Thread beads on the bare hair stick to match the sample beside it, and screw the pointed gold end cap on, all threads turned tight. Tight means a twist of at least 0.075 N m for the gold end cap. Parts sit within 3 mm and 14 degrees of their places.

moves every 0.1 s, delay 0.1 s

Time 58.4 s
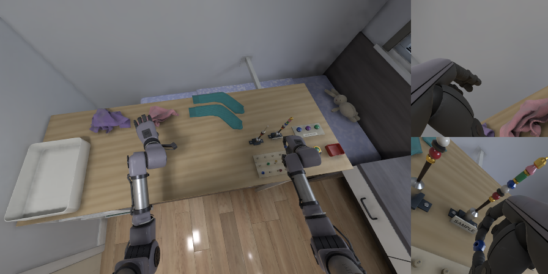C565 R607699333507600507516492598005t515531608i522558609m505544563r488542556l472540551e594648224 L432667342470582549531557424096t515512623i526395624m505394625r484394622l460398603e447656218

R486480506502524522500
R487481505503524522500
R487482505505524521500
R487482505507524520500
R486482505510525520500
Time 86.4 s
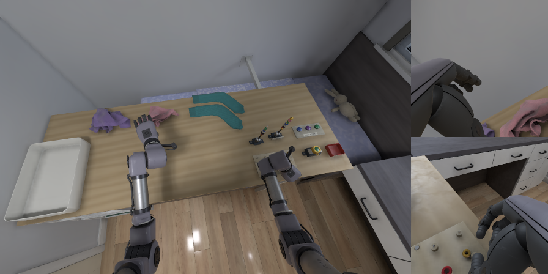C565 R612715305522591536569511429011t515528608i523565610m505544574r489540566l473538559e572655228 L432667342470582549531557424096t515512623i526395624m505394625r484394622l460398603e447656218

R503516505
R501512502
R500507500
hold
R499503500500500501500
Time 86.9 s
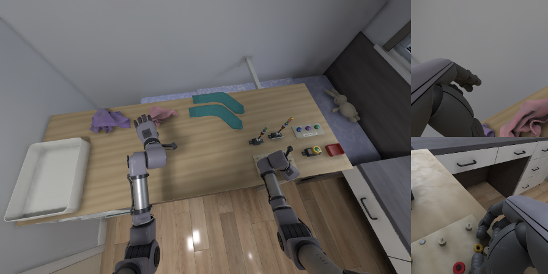C565 R614720307523591536569511429011t515528608i522564609m505544574r489540566l473538559e571655231 L432667342470582549531557424096t515512623i526395624m505394625r484394622l460398603e447656218

Ri500500501
hold
R498502500t500503500i500498501
Rt500505500i499496501
R498501499
Ri499496500
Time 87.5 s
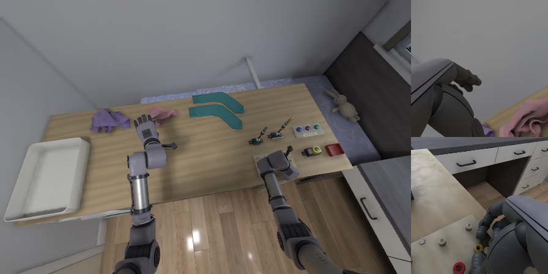C565 R621715303522591536570511429006t515532608i522562609m505544574r489540566l473538559e579649227 L439662338470582549531557424096t515512623i526395624m505394625r484394622l460398603e455650214

Rt500502500i499495500
Rt500502500
R499501500t500502500i500496500
Rt500499500i500499500
Rt500501499i500498499m500500499
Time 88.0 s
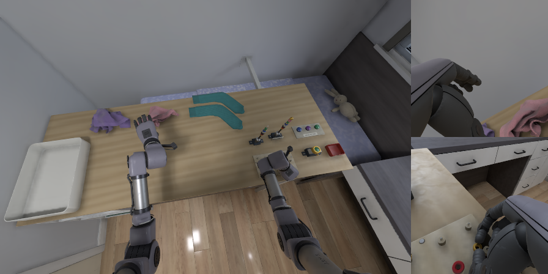C565 R613720307522591536569511429001t516534608i522557610m505544574r489540566l473538559e571655231 L432667342470582549531557424096t515512623i526395624m505394625r484394622l460398603e447656218

R499500500t501503499i500497498m500500497r500500497l500500498
R499497500
R499492500t501504498i500496498m500500497r500500497l500500497
R500486500t500504499i500496499m500500497r500500497
R499480501500498500500t500503499i500497499m500500497l500500498
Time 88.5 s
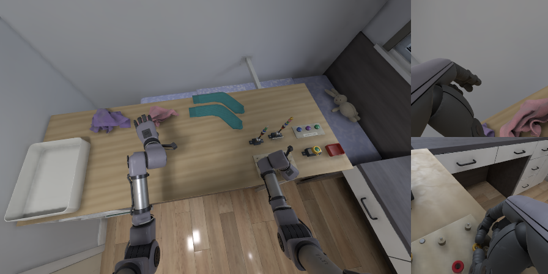C565 R613718307522591536569511429001t516534608i522556609m505544571r489540562l473538556e572655230 L432667342470582549531557424096t515512623i526395624m505394625r484394622l460398603e447656218

R497472504500494500500m500500497r500501498l500501498
R492466510500490500500
R485463517500486500500r500501499
R481465521500484500500i500496498m500500499
R480467522500482500500i500497498r500500499l500500499
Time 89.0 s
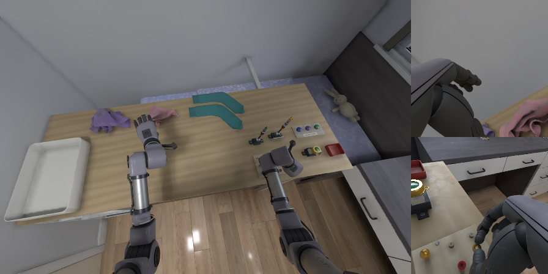C565 R608702312516591539580512441001t515534608i522556610m505544567r488541560l473539554e571655228 L432667342470582549531557424096t515512623i526395624m505394625r484394622l460398603e447656218

R481470521500482500500i500496498
R482471520500482500500i500497498
R482471521500482500500
R483472520500482500500
R482471521501482500500l500500501
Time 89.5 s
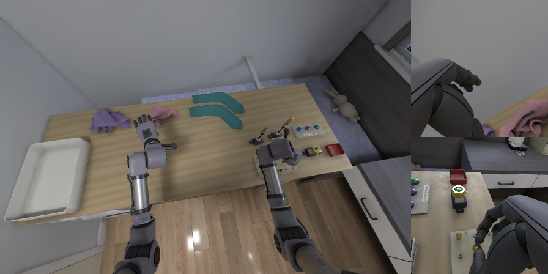C565 R598687323503591541594511469001t515534608i522556610m505544567r488541559l473539553e567655231 L432667342470582549531557424096t515512623i526395624m505394625r484394622l460398603e447656218

R481470522501482500500
R479470524500483500500
R476471527500483500500
R474477529501486500500
R473486529501490500500
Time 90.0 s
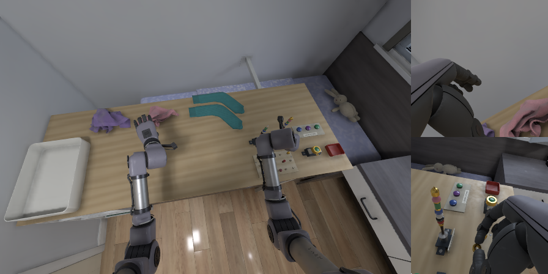C565 R586671335490591541599511500001t515534608i522556610m505544567r488541559l473539554e561653240 L432667342470582549531557424096t515512623i526395624m505394625r484394622l460398603e447656218

R476495525500494500500
R482501519
R490502512
R495502505
hold
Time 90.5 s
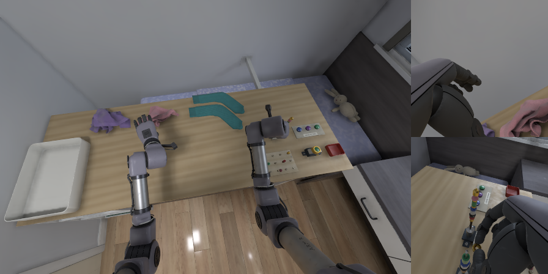C565 R577669346487591540599511508001t515534608i522556610m505544567r488541559l473539554e553651247 L432667342470582549531557424096t515512623i526395624m505394625r484394622l460398603e448656218

hold
hold
R499500503
R498501506
R498501507
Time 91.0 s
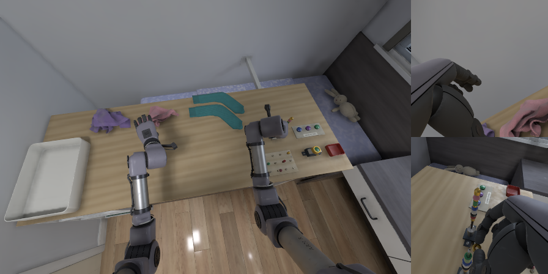C565 R577670346487591540599511507001t515534608i522556610m505544567r488541559l473539554e553651248 L432667342470582549531557424096t515512623i526395624m505394625r484394622l460398603e447656218

R499501505
R499504502
R499506500
R500509500
R500510500
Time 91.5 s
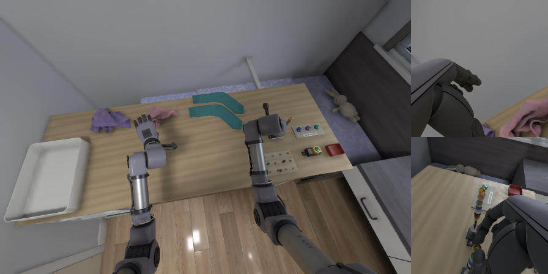C565 R576672348487591540599511507001t515534608i522556610m505544567r488541559l473539554e552650249 L432667342470582549531557424096t515512623i526395624m505394625r484394622l460398603e447656218

R500513500
R500513500
R500509500
R500503500
hold
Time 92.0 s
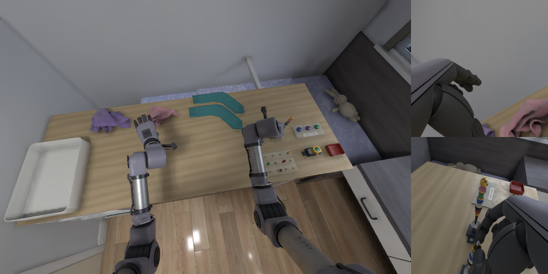C565 R576677348487591540599511507001t515534608i522556610m505544567r488541559l473539554e553651247 L432667342470582549531557424096t515512623i526395624m505394625r484394622l460398603e447656218

hold
Rt501502499i500498499
Rt500501500i500499500
Rt500499500i500501500
hold
Rt500498500i500502500
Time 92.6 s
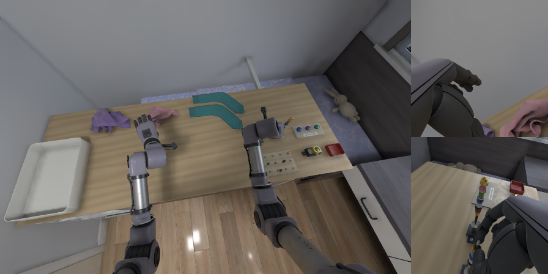C565 R576677348487591540599511507001t515534608i522556610m505544567r488541559l473539554e553651247 L432667342470582549531557424096t515512623i526395624m505394625r484394622l460398603e447656218

Rt500496500i500505500m500500503r500499503l500499502
Rt500493500i501508500m500500505r500499505l500499504
Ri501508500m500500506r500499505
Rr500500504l500500503
hold
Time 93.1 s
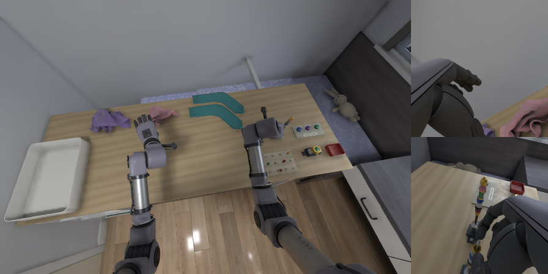C565 R576677348487591540599511507013t515527608i523565610m505544572r489540564l473538558e553651247 L432667342470582549531557424096t515512623i526395624m505394625r484394622l460398603e447656218

Rm500500501
Rm500500501
R501500498
R503500492
R506501484500499500500
R512506474499493500500
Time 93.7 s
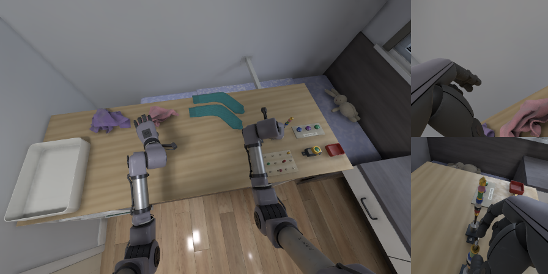C565 R577677346487591540599511507014t515526608i523566610m505544574r489540566l473538559e554652244 L432667342470582549531557424096t515512623i526395624m505394625r484394622l460398603e447656218

R518511469498486499500
R524519466498478498500
R527524467498472497500
R528526469497468496500
R527524471497467496500
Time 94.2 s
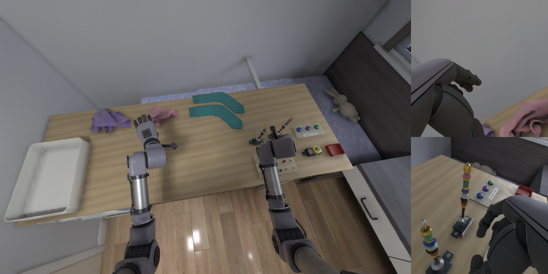C565 R587686329478593531591509541014t515526608i523566610m505544574r489540566l473538559e576655221 L432667342470582549531557424096t515512623i526395624m505394625r484394622l460398603e447656218

R526524473498467496500
R526523473499467496500
R526524472499467496500
R526525472500468496500
R525528472500470496500
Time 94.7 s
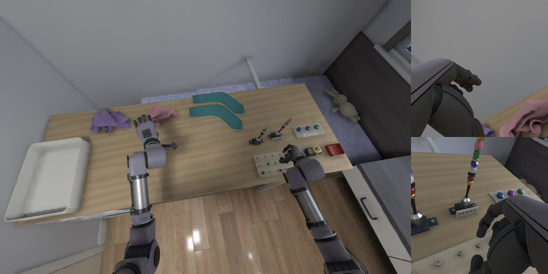C565 R600698314473595512553505585014t515526608i523566610m505544574r489540566l473538559e606641205 L432667342470582549531557424096t515512623i526395624m505394625r484394622l460398603e447656218

R523529474501474497500
R514527482501481498500
R506523490501488499500
R500513496500494499500
R500505498
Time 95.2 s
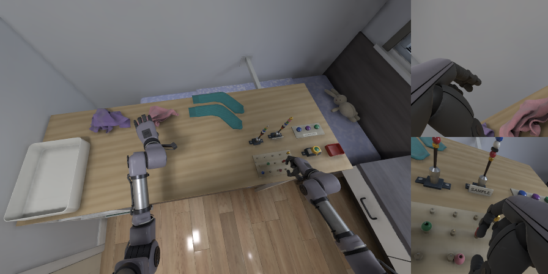C565 R615706301474596503519502598014t515526608i523566610m505544574r489540566l473538559e620630199 L439662338470582549531557424096t515512623i526395624m505394625r484394622l460398603e455650214

hold
hold
R493506500
R488512500
R487517500
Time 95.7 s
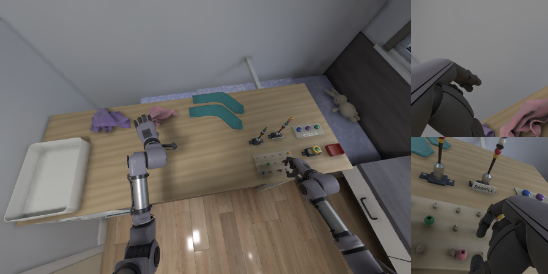C565 R606713304475597503519502598014t515526608i523566610m505544574r489540566l473538559e609638202 L432667342470582549531557424096t515512623i526395624m505394625r484394622l460398603e447656218

R492518500
R497514500
R499509500
R500505500
R500502500
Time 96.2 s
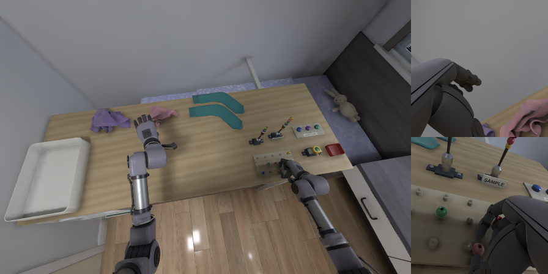C565 R603720304475597503519502598014t515526608i523566610m505544574r489540566l473538559e604642204 L432667342470582549531557424096t515512623i526395624m505394625r484394622l460398603e447656218

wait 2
Rt500503500i500497500
Rt500505500i499495500
hold
Ri500495500
Ri500495500
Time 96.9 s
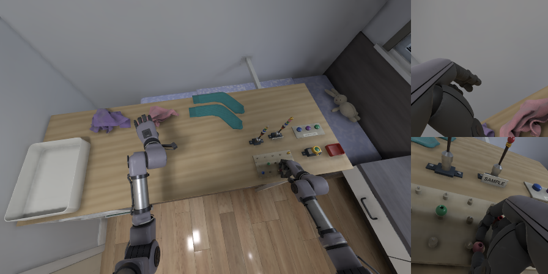C565 R603721304475597503519502598007t515530608i522561610m505544574r489540566l473538559e604642204 L432667342470582549531557424096t515512623i526395624m505394625r484394622l460398603e447656218

Rt500502500i500495500
Rt500500501i500497500
Rt500501500i500499499
Rt501503499i500497498m500500498r500500498l500500498
Rm500500497r500500497
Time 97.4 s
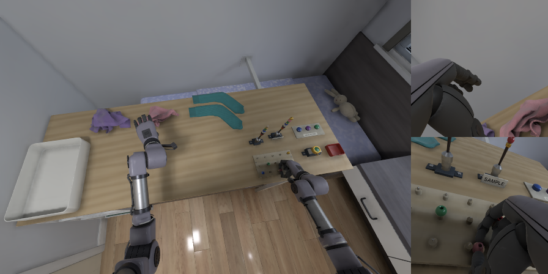C565 R603720304475597503519502598005t516531608i522558609m505544574r489540565l473538559e604642204 L432667342470582549531557424096t515512623i526395624m505394625r484394622l460398603e447656218

Rt501505498i500495498m500500497l500500497
Rt500504499m500500497r500500497
Rt500505499m500500497l500500498
Rm500500497r500500497l500501498
Rt501506498i500494497m500500497r500500497l500500498
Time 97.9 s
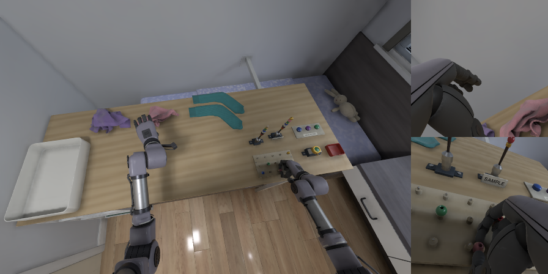C565 R603720304475597503519502598004t515532608i522558610m505544568r489540561l473538555e604642204 L432667342470582549531557424096t515512623i526395624m505394625r484394622l460398603e447656218

R500498500i499493497m500500497l500501498
R500493500i500494497m500500497r500501498l500501498
R500485501500502500500t501503499i500496498
R500476501500504500500i500497498r500502499
R496468506500510500500m500500501r500501500l500500501
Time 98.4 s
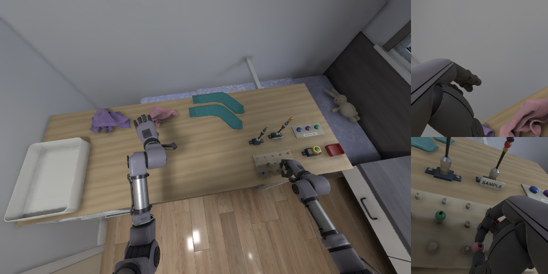C565 R603715304475597503522502598004t515532608i522557610m505544565r488542558l472539552e607640202 L432667342470582549531557424096t515512623i526395624m505394625r484394622l460398603e447656218

R490461515500518500500r500500501
R484458523500526501500t501504499i500496498
R481458528500531500500t501505498i500495497m500501499r500500499l500500499
R481460529500534500500i500494497m500501498
R481462529500535500500t501506498r500501498l500501498
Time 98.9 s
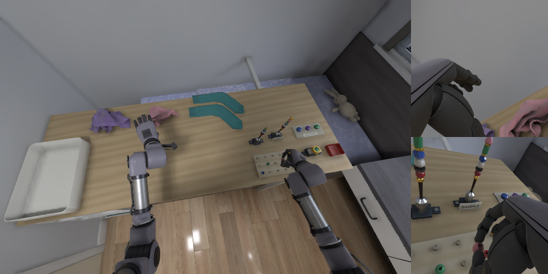C565 R604688312478597514562502578005t515532608i522557610m505545565r488542557l472539552e603642203 L439662338470582549531557424096t515512623i526395624m505394625r484394622l460398603e455650214

R481463529500535500500t501507497i499493496
R480463529500535500500m500500499
R478463531499534500500
R476464534499533500500
R474469537499528500500
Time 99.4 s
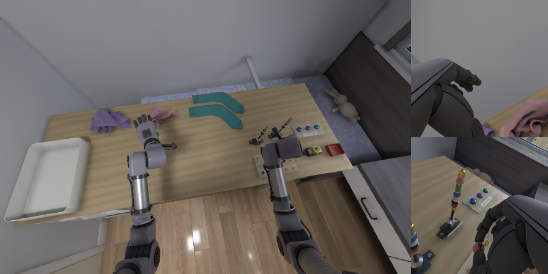C565 R587675331490596525596503527004t514532608i522557610m505545563r488543556l472540551e564655235 L432667342470582549531557424096t515512623i526395624m505394625r484394622l460398603e448656218

R474479538499521500500
R477490534499512499500
R483499525500505499500t502506498i499494497
R489503515500501500500i499493496
Rt502505498i499494497
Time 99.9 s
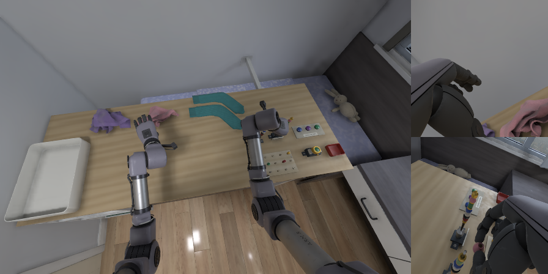C565 R577670346496597525600502507004t515532608i522557610m505545563r488543556l472540551e550648254 L432667342470582549531557424096t515512623i526395624m505394625r484394622l460398603e448656218

R499501502t502503499i500496498
Ri500497498m500500501r500500501l500499501
Rm500499502r500499502l500499502
R500500502t501503499m500499503
R500501504r500499502
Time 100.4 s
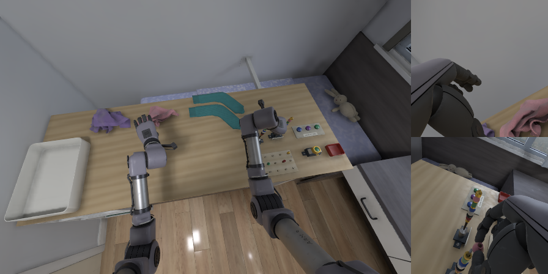C565 R577670347496597525600502507004t516531608i522557610m505544565r488542558l472539553e550647255 L432667342470582549531557424096t515512623i526395624m505394625r484394622l460398603e447656218

R499501505
R499501504
R499502503
R500504501
R500507500
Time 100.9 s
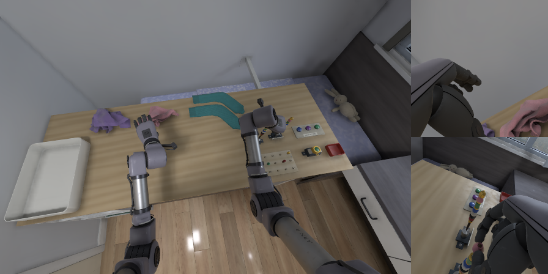C565 R576671349496597525600502507004t516531608i522557610m505544566r488541559l472539553e549647256 L432667342470582549531557424096t515512623i526395624m505394625r484394622l460398603e447656218

R500508500
R500509500
R500511500
R500510500
hold
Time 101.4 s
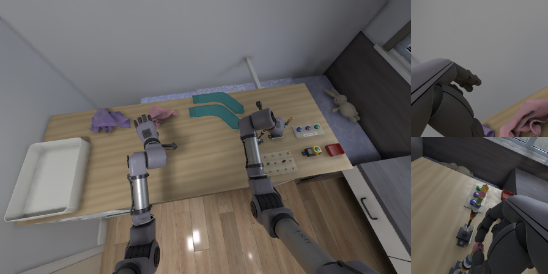C565 R576676348496597525600502507004t516531608i522557610m505544566r488541559l472539553e550647255 L432667342470582549531557424096t515512623i526395624m505394625r484394622l460398603e447656218

hold
hold
R500500500
Rt500502499i500498499
Rt500501500i500499500
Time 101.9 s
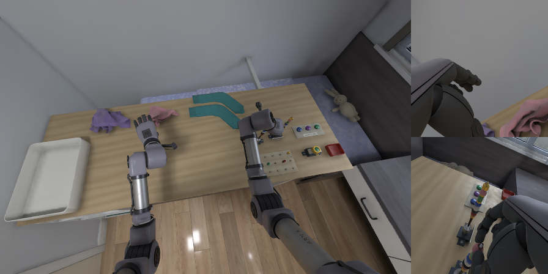C565 R576676349496597525600502507004t516531608i522557610m505544566r488541559l472539553e550647255 L432667342470582549531557424096t515512623i526395624m505394625r484394622l460398603e447656218

Rt500499500i500501500
hold
Rt500498500i500502500
hold
Rt500496500i501506500m500500503r500499503l500499503
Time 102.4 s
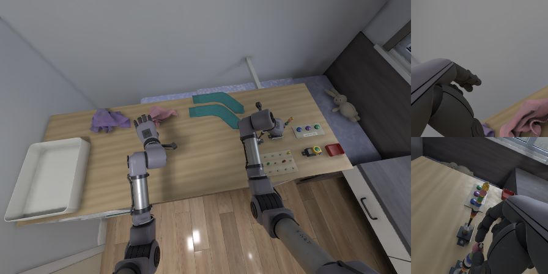C565 R576676349496597525600502507007t516530608i522559610m505544566r488541559l472539553e550647255 L432667342470582549531557424096t515512623i526395624m505394625r484394622l460398603e447656218

Rt500496500i501506500m500500506r500499505l500499504
Rt500498500m500500506r500499505l500499504
Rm500500504r500500504l500499503
Ri500501500m500500502r500500502
Rl500500502
R500500499m500500501l500500501
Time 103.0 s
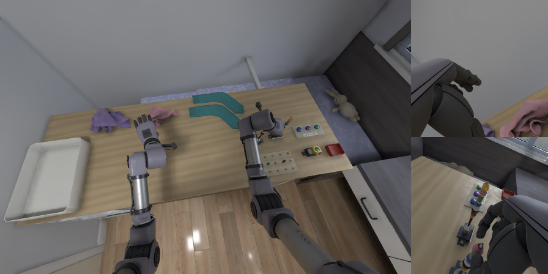C565 R576676349496597525600502507013t516527608i523565610m505544573r489540565l473538559e550647255 L432667342470582549531557424096t515512623i526395624m505394625r484394622l460398603e447656218

R502500492
R507501484500499500500
R516507478499493499500
R526513476497485499500
R534519480495476498500
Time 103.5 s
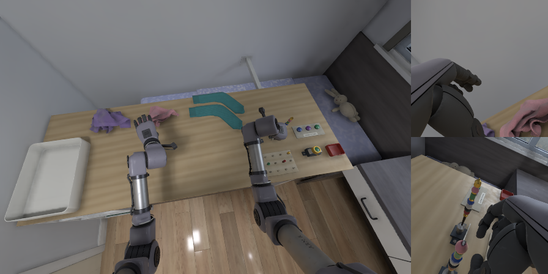C565 R582679341494597523599502517013t516527608i523566610m505544574r489540565l473538559e556652246 L432667342470582549531557424096t515512623i526395624m505394625r484394622l460398603e447656218

R540523486495470497500
R539524490495467497500
R537523491495467497500
R534521492496467496500
R534522492496467495500
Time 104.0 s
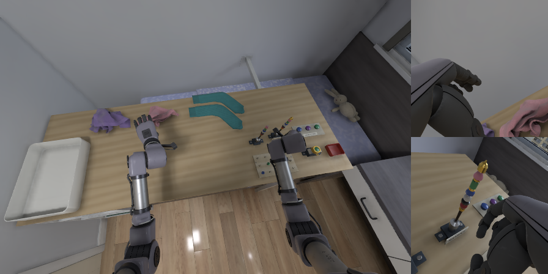C565 R601690334491599509574501567013t516527608i523566610m505544574r489540566l473538559e583651231 L432667342470582549531557424096t515512623i526395624m505394625r484394622l460398603e447656218

R536523492497466495500
R536524492497467495500
R536525491498469495500
R533527492499472495500
R523528494499479496500
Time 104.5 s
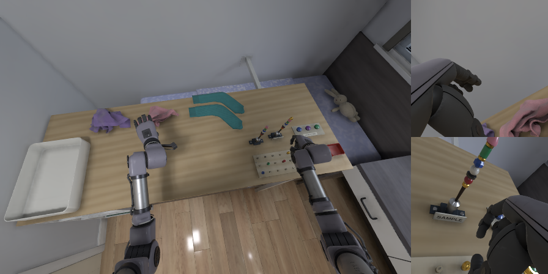C565 R626697326498600501526500597013t516527608i523566610m505544574r489540565l473538559e610637222 L439662338470582549531557424096t515512623i526395624m505394625r484394622l460398603e455650214

R511524497500487498500
R502514499500494499500
R500506499
hold
R500500500500500500500
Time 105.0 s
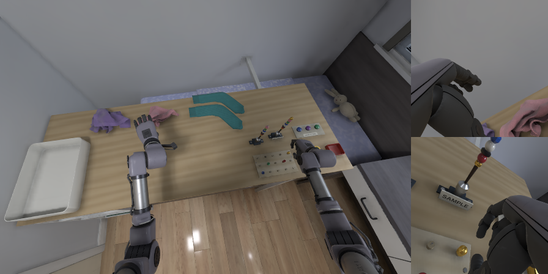C565 R622710329500600500514500599013t516527608i523566610m505544574r489540566l473538559e603643227 L432667342470582549531557424096t515512623i526395624m505394625r484394622l460398603e447656218

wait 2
R496507501
R492514502
R491517501
R494516500
R498513500
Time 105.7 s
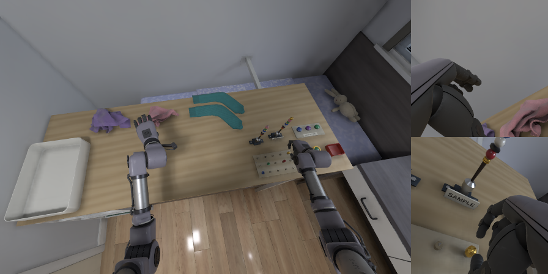C565 R619715329500600500514500599013t516527608i523566610m505544574r489540566l473538559e598645229 L432667342470582549531557424096t515512623i526395624m505394625r484394622l460398603e447656218

R499509501
hold
hold
hold
R501501498t500504500i500496500
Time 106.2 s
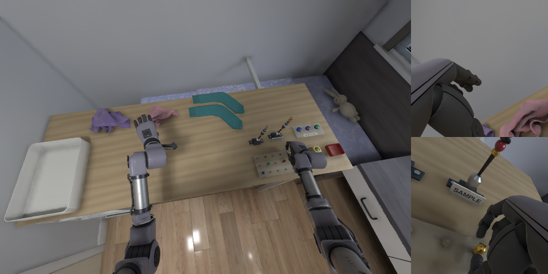C565 R619718329500600500514500599013t516527608i523566610m505544574r489540566l473538559e597646230 L432667342470582549531557424096t515512623i526395624m505394625r484394622l460398603e447656218

R501500497t500505500i500495500
R501500498i500495500
Rt500503500i500495500
Ri500495500
Rt500502500i500495500
